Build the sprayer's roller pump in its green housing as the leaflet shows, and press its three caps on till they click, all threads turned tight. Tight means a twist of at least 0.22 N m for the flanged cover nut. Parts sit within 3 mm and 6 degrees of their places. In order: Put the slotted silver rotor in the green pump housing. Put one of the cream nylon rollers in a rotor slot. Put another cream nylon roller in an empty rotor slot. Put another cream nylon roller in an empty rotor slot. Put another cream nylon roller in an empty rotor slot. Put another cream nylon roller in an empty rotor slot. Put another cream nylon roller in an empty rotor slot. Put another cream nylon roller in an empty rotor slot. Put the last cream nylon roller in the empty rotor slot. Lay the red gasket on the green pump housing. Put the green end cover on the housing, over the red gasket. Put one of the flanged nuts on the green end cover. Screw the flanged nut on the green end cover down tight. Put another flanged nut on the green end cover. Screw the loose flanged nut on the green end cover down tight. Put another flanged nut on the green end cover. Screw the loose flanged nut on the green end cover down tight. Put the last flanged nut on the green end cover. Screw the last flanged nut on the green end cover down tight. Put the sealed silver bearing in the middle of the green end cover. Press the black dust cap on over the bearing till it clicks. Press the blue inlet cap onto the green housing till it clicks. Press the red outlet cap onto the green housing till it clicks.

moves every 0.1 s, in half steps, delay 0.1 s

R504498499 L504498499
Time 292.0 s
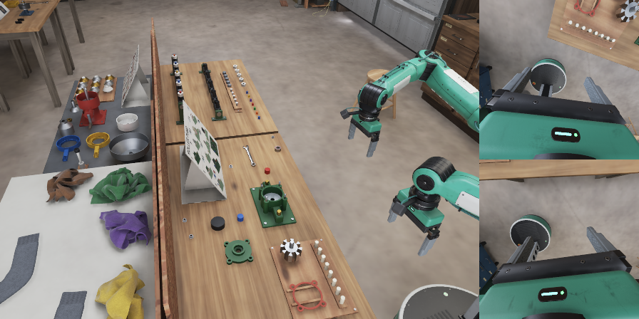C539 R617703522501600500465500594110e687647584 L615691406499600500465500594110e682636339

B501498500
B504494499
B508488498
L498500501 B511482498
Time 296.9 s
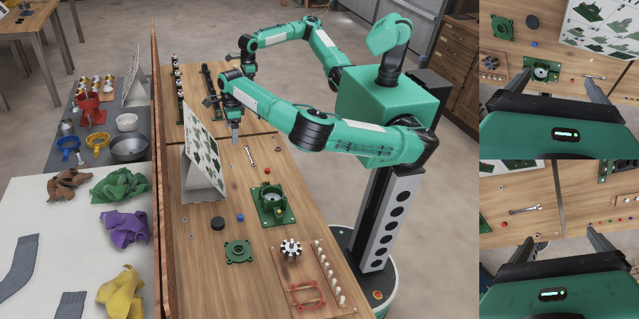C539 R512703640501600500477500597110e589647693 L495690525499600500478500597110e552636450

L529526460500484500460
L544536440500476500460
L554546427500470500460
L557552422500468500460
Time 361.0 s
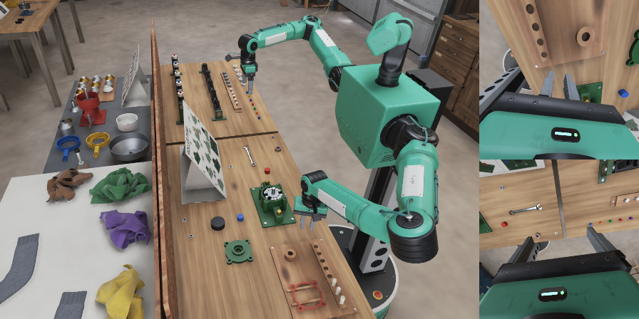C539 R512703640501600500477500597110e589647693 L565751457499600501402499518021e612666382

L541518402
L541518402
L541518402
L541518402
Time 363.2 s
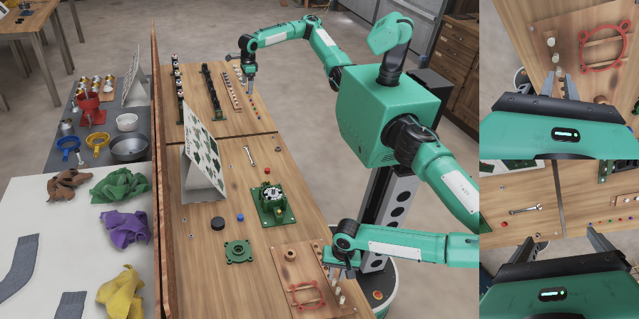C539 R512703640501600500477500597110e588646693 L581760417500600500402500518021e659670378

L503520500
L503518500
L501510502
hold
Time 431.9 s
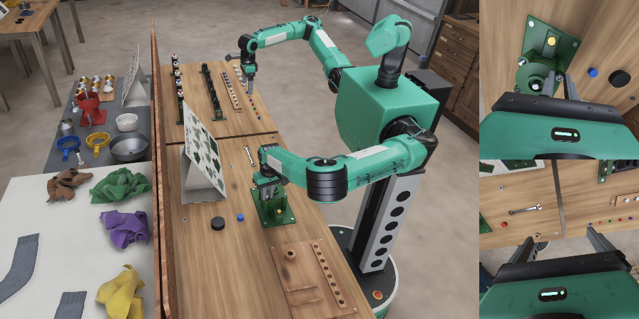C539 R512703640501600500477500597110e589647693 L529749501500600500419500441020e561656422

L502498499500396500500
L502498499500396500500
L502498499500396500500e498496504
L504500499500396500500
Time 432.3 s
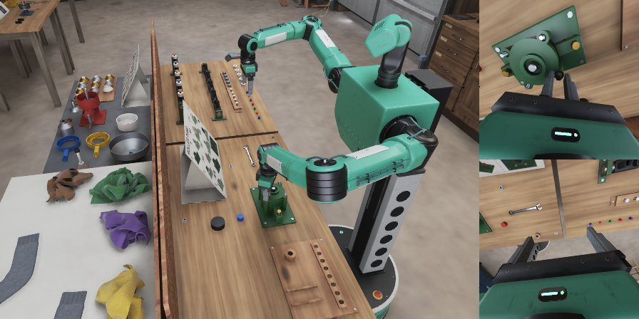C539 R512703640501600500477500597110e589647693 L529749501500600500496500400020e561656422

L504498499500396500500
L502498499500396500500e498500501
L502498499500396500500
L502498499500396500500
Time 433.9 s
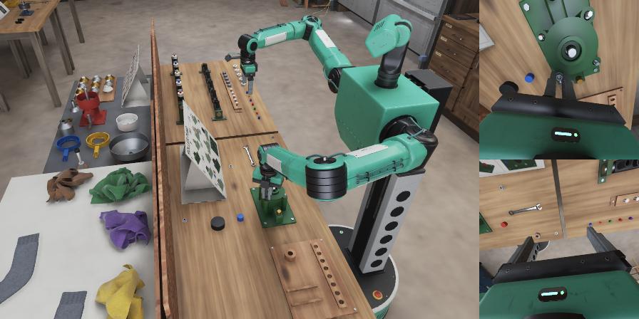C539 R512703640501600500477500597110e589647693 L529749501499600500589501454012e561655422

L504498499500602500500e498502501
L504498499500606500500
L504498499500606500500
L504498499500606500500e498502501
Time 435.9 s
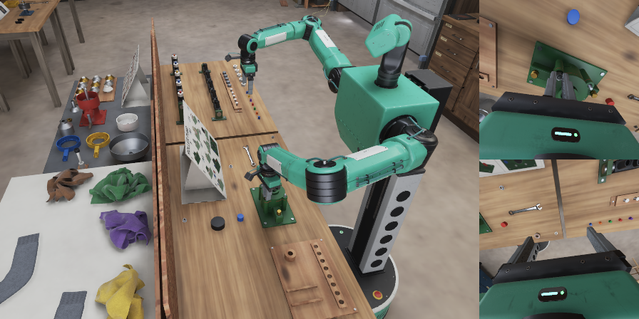C539 R512703640501600500477500597110e589647693 L529750501500600500478500598012e561657421

L503498497500604500500
L503498497501604502500e500496503
L503498497501606502500
L503498497500598500500
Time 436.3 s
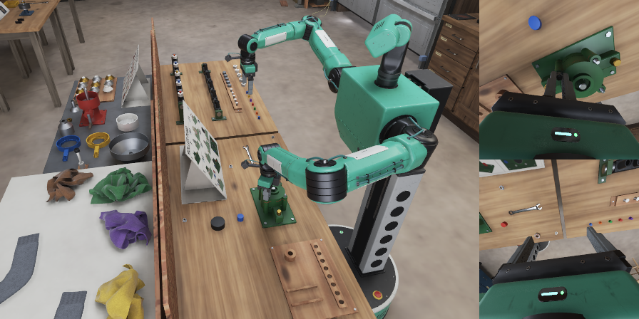C539 R512703640501600500477500597110e589647693 L529750501499600501563500577012e561657421

L503498497500560500500
hold
hold
hold
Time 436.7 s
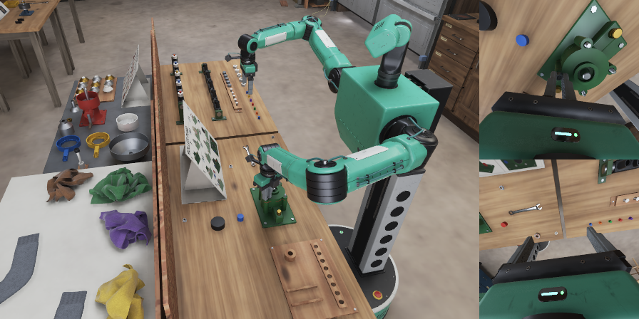C539 R512703640501600500477500597110e589647693 L529750501499600501576500565012e561657421

L503498497500500500510
L503498497500500500508
hold
hold
L503498500500476500500
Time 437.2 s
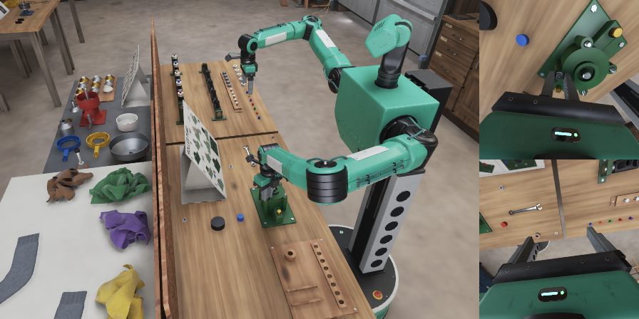C539 R512703640501600500477500597110e589647693 L529750501499600501576500565020e561657421

L501498502500432500500
L502500499500404500500e497498505
L503500497500398500500
L502498499500396500500
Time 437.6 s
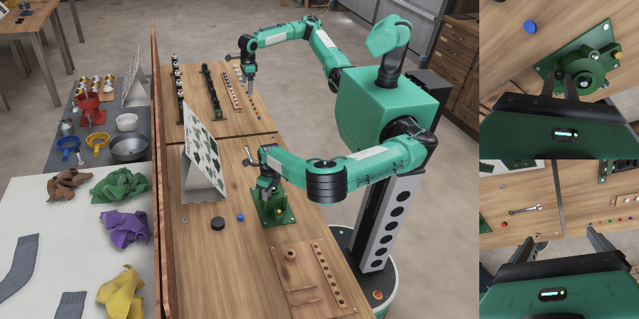C539 R512703640501600500477500597110e589647693 L529750501499600500531500595020e561657421

L502498499500394500500e498498504
L502498499500396500500
L503498500500396500500
L504498499500396500500
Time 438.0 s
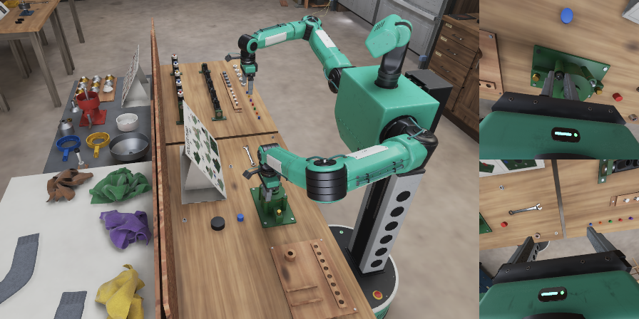C539 R512703640501600500477500597110e589647693 L529750501499600500453500588020e560657422

L503498497500396500500e498500501
L503498497500396500500
L502498499500396500500e498500501
L502500499501396502500
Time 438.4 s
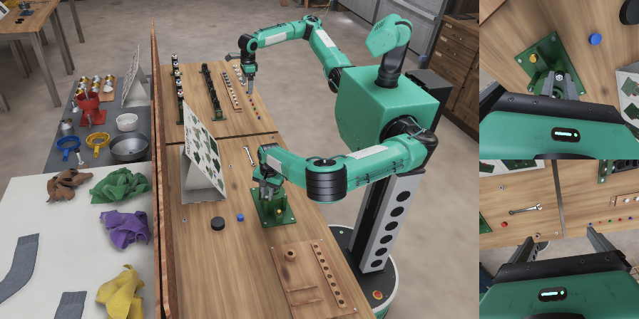C539 R512703640501600500477500597110e589647693 L529749501500600500404500528020e560657422

L502500499501396502500e498500504
L504498499500396500500
L503498500500396500500
L502498499500396500500e498498504
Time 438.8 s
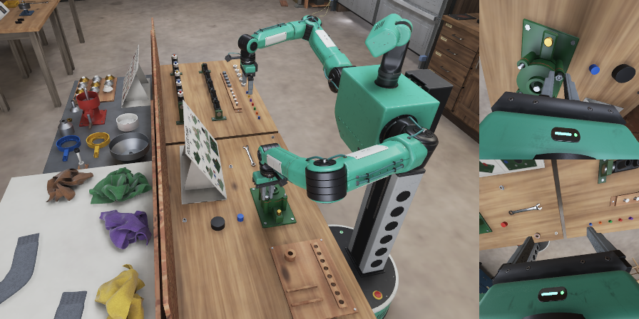C539 R512703640501600500477500597110e589647693 L529749501499600500414500450020e560657422

L502498499500396500500
L503498497500396500500
L503498497500396500500e500498500
L502498499500396500500
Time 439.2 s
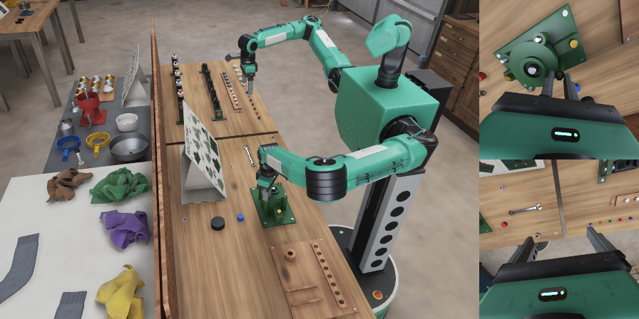C539 R512703640501600500477500597110e589647693 L529749501500600500486500401020e561656422

L503500500500396500500
L503500497500396500500e498500501
L503498497500396500500
L502498499500394500500
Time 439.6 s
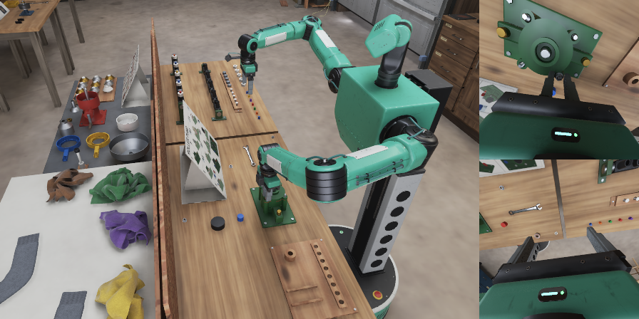C539 R512703640501600500477500597110e589646693 L529750501499600500554501416020e561656422

L502500499500396500500e498496504
L502498499500420500500
L504498499500462500500
hold
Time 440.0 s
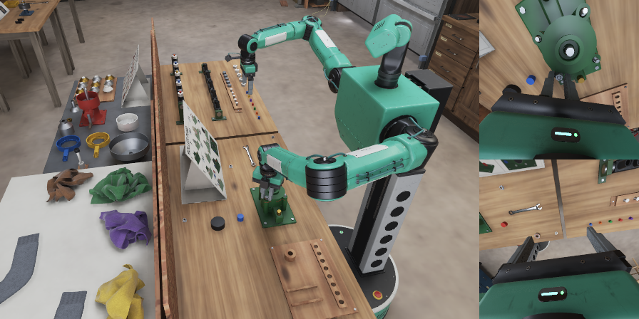C539 R512703640501600500477500597110e589647693 L529750501499600500594501466020e560655422

hold
L502498499
L502498499500500500480
hold
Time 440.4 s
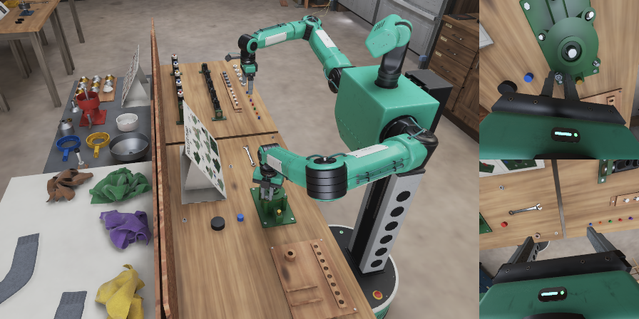C539 R512703640501600500477500597110e589647693 L529750501499600500595501468013e560655422

hold
hold
L503498497500524500500
L503498497500568500500
L503498497500596500500
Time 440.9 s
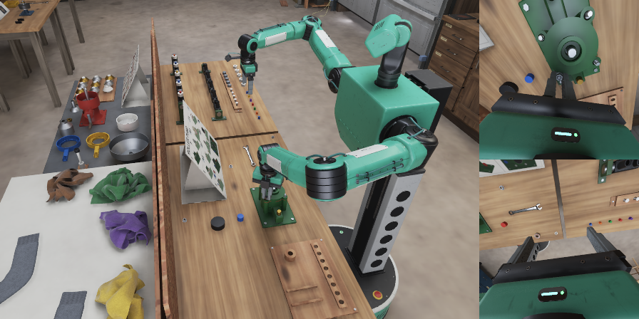C539 R512703640501600500477500597110e589647693 L529750501499600500589501454012e560656422

L503498497500602500500e498502501
L503498497500604500500
L503498497500604500500
L503498497501604502500e500502500
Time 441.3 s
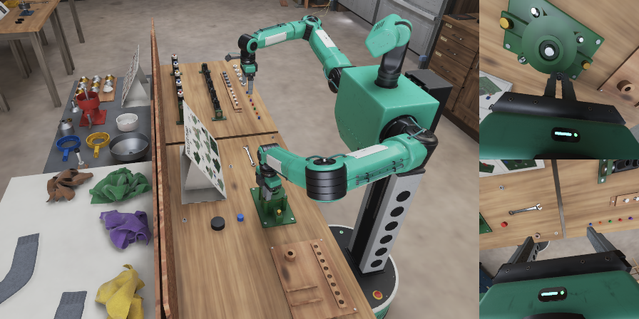C539 R512703640501600500477500597110e589647693 L529750501500600500519500402012e561657422

L503498497501604502500
L503498497500604500500
L503498497500604500500e498498504
L503498497500604500500
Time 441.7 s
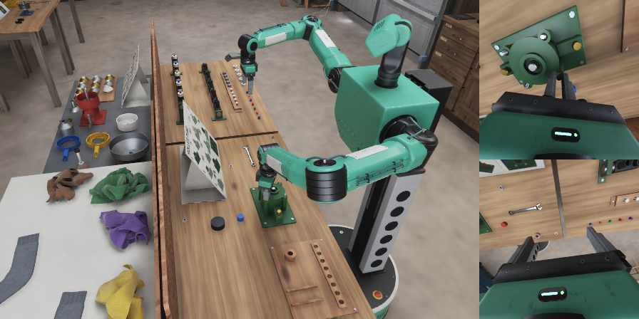C539 R512703640501600500477500597110e589647693 L529750501500600500451500413012e561656422

L503498497500604500500
L503498497501604502500
L503498497501604502500e500500500
L503498497500606500500
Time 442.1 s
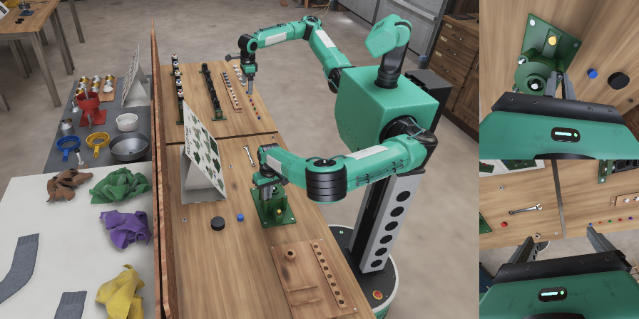C539 R512703640501600500477500597110e589647693 L529750501499600501403500474012e561657421

L503498497500604500500
L503498497500604500500e498500501
L503498497498604501500
L503498497498604501500
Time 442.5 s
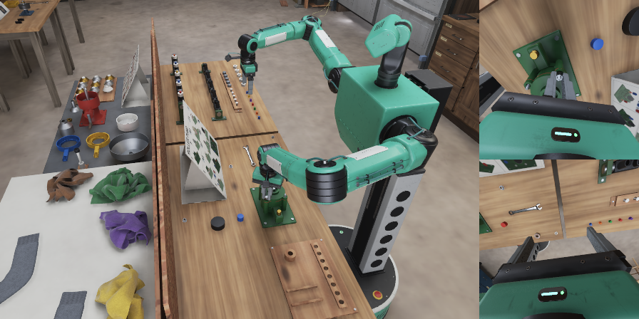C539 R512703640501600500477500597110e589647693 L529750501500600500415499552012e561657421

L503498497500604500500
L503498497500606500500e498496504
L503498497500606500500
L503498497500604500500
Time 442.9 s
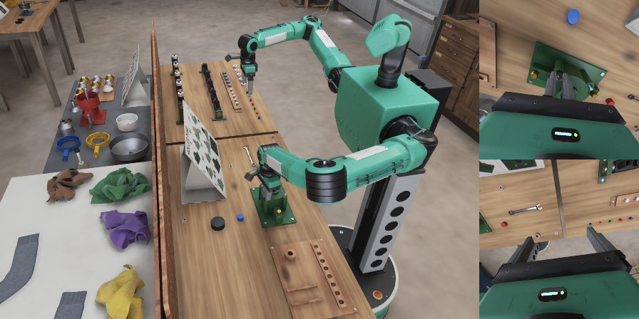C539 R512703640501600500477500597110e589647693 L529750501500600500479500598012e561657422

L503498497500604500500
L503498497501604502500e498496504
L503498497501604502500
L503498497500580500500
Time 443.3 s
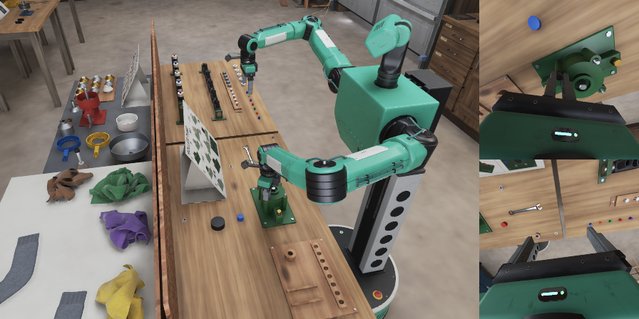C539 R512703640501600500477500597110e589647693 L529750501499600501556500583012e561657421

L503498497500538500500
hold
hold
L503498497500500500510
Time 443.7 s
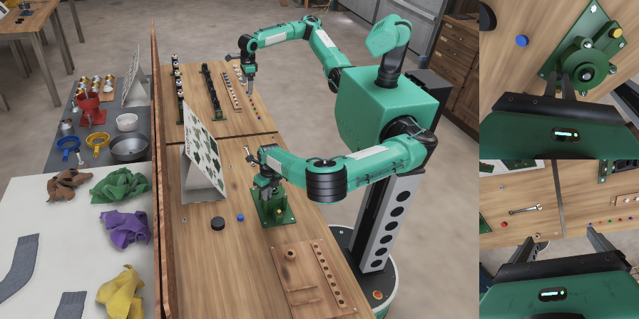C539 R512703640501600500477500597110e589647693 L529750501500600501576500565012e561657421

L503498497500500500508
hold
hold
L503498500500492500500
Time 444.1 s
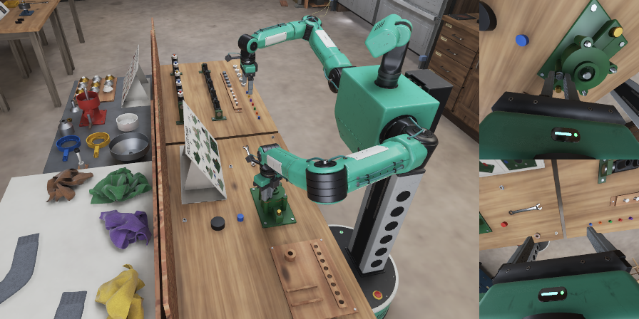C539 R512703640501600500477500597110e589647693 L529750501500600501576500565020e561657421

L503498500500454500500
L503498500500414500500
L502498499500398500500e498496504
L502498499500396500500
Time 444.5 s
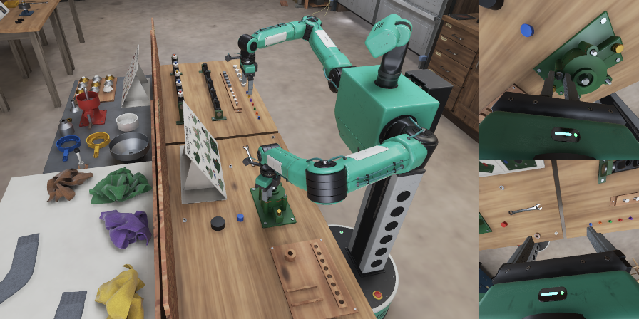C539 R512703640501600500477500597110e589647693 L529750501500600501541500591020e561657421

L502498499500396500500
L503500497500396500500
L503500497500396500500e498500501
L503498500500396500500
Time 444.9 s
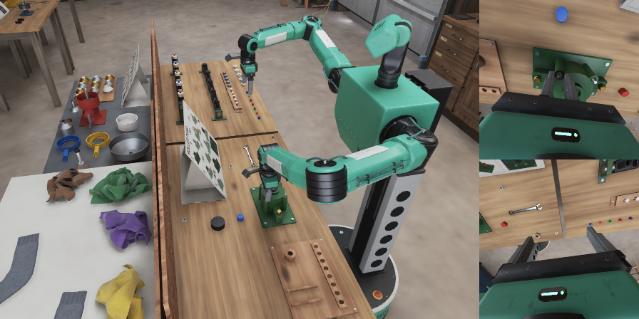C539 R512703640501600500477500597110e589647693 L529750501499600500462500593020e561657421

L503498500500396500500
L502500499500396500500e498502501
L502498499500396500500
L502498499500396500500e498496504
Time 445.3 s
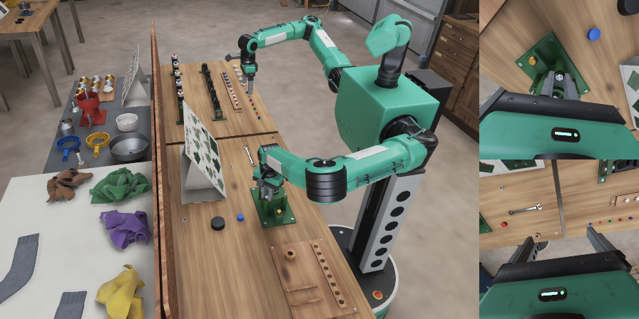C539 R512703640501600500477500597110e589646693 L529750501500600500404500528020e560657422

L503498497500396500500
L503498497500396500500
L503498497500396500500
L502498499500396500500e498500501
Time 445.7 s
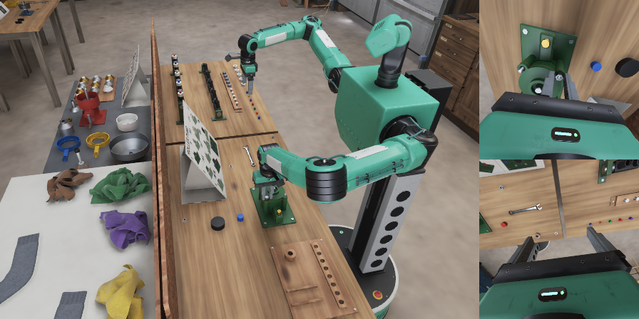C539 R512703640501600500477500597110e589647693 L529750501500600500409500459020e561657421

L503498500500396500500
L503500500500396500500e498496504
L502500499500396500500
L502498499498396501500
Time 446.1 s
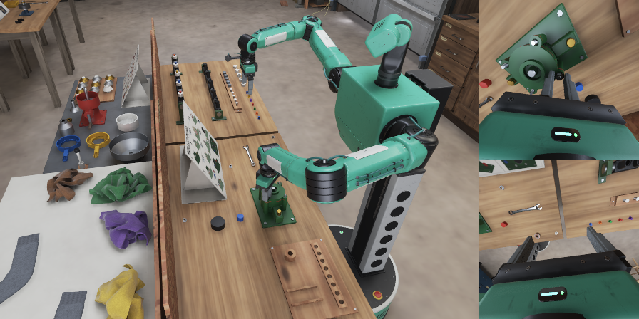C539 R512703640501600500477500597110e589647693 L529750501500600501476501403020e560656422

L503498497498396501500
L503498497500396500500e498500501
L503498497500396500500
L502498499500396500500e498496504
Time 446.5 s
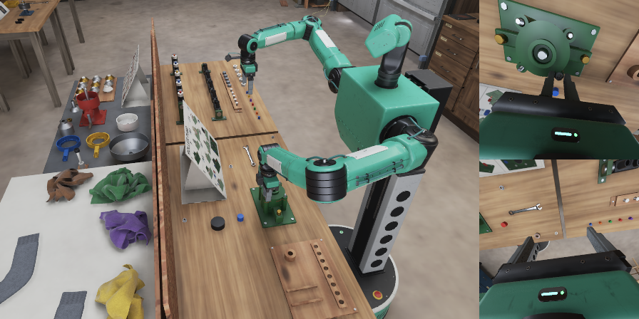C539 R512703640501600500477500597110e589646693 L529750501499600500545500411020e560656422

L503500500500396500500
L502498499500404500500
L503498497500440500500
hold
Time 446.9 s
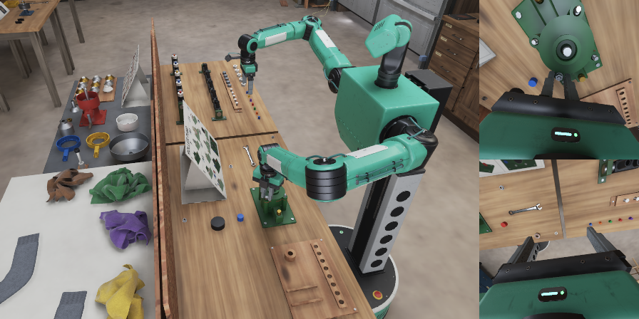C539 R512703640501600500477500597110e589647693 L529750501499600500593501463020e560656422

L502498499500498500500
L502498499
L503498500500500500480
hold
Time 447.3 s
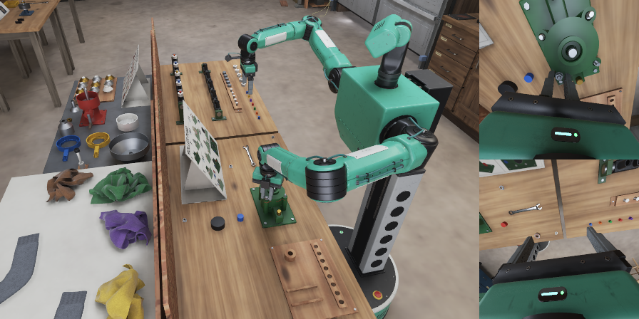C539 R512703640501600500477500597110e589647693 L529750501500600500594500467013e560656422

hold
hold
L503500497500508500500
L503500497500544500500
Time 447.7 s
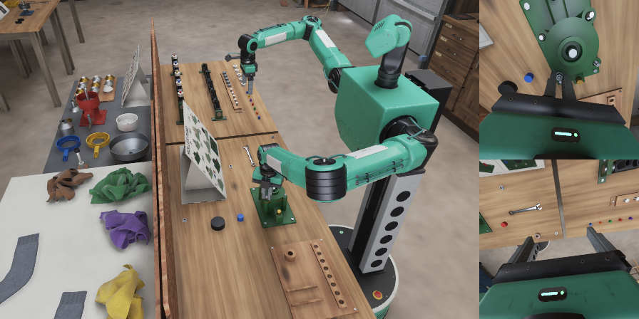C539 R512703640501600500477500597110e589647693 L529750501500600500594500465012e560656422

L503500497501584502500e500498500
L503500497501602502500
L503500497500604500500
L503500497500604500500
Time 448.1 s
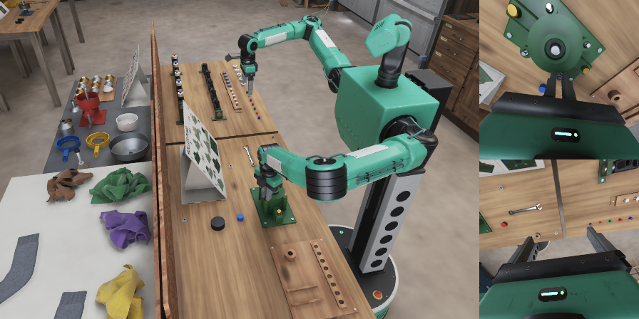C539 R512703640501600500477500597110e589647693 L529750501500600500547500412012e560656422

L503500497500604500500e498500501
L503500497500604500500
L503500497501604502500
L503500497501604502500
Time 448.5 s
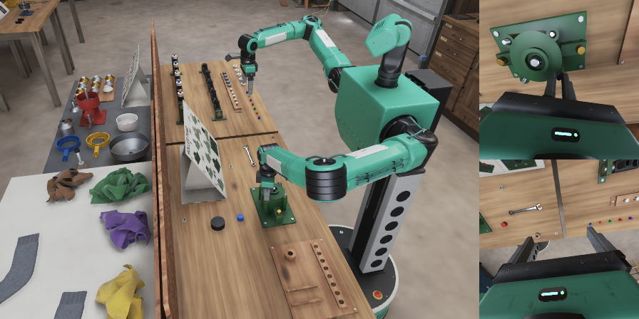C539 R512703640501600500477500597110e589647693 L529750501499600500469500405012e561657422

L503500497500604500500e497502505
L503500497500604500500
L503500497500604500500
L503500497500604500500e498498504
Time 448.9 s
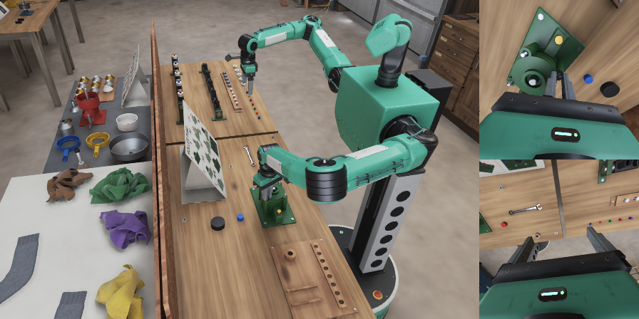C539 R512703640501600500477500597110e589647693 L529750501500600500410500456012e561657421

L503500497500604500500
L503500497500604500500
L503500497500604500500
L503500497501604502500e498498504
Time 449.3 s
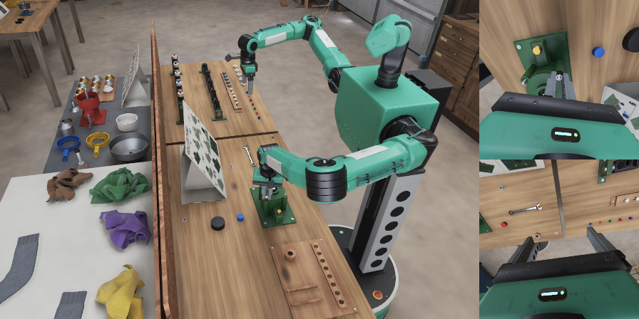C539 R512703640501600500477500597110e589647693 L529750501500600500406500534012e561657421

L503500497501604502500
L503500497498604501500
L503500497498604501500
L503500497500604500500
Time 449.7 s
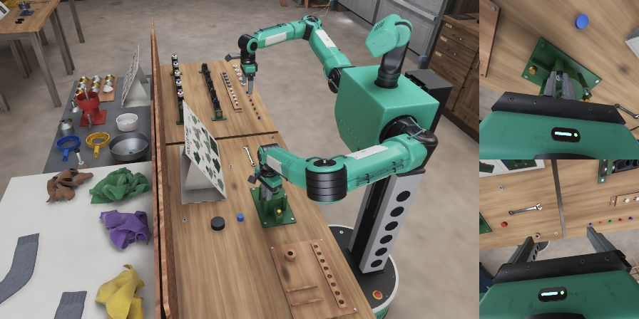C539 R512703640501600500477500597110e589647693 L529750501499600500459499591012e561657421

L503500497500604500500e497502505
L503500497500604500500
L503500497500604500500
L503500497500604500500e497502505
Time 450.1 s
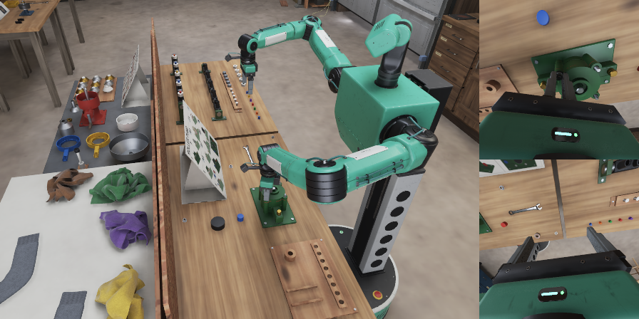C539 R512703640501600500477500597110e589647693 L529750501500600500538500593012e561658421

L503500497500596500500
L503500497500560500500
hold
hold
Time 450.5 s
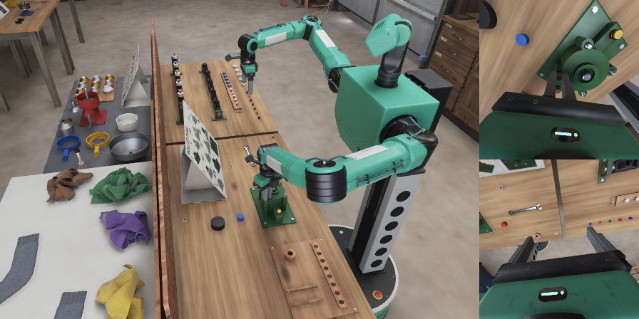C539 R512703640501600500477500597110e589647693 L529750501500600500575500566012e561657421

hold
L503498497501500502510
L503498497501500502508
hold
hold
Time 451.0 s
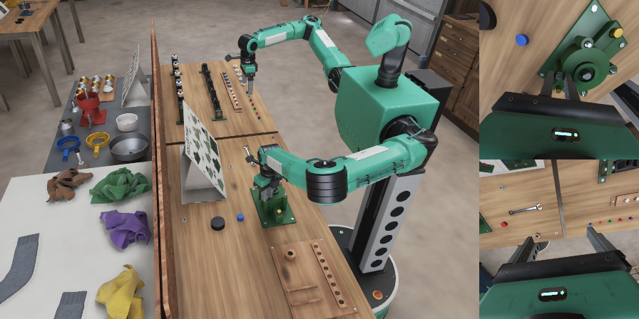C539 R512703640501600500477500597110e589647693 L529750501499600501576500566020e561657421

L501498502500476500500
L501498502500432500500e497498505
L502500499500404500500
L503498497500398500500
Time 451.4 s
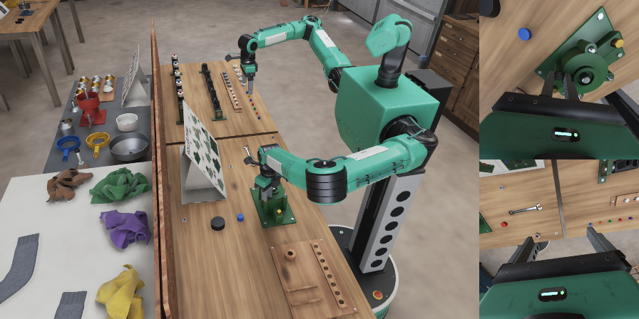C539 R512703640501600500477500597110e589647693 L529750501499600501549500587020e561657421

L503498497500396500500e498498504
L502498499500394500500
L503498500500396500500
L504500499500396500500e498502501
